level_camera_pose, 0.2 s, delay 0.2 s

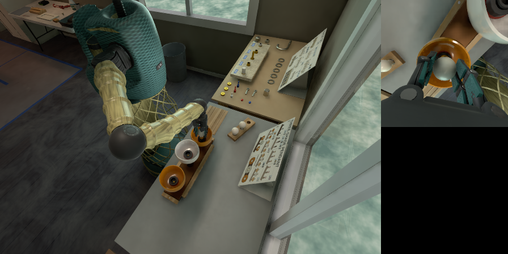R -27 961 680, 0 100 0, -99 0 16, 45. Base. Camera 1144, -8 80 60, 100 10 0
R493740420500600500401500516045 B500500500

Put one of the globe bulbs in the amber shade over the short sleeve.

R493741420500600500401500516039
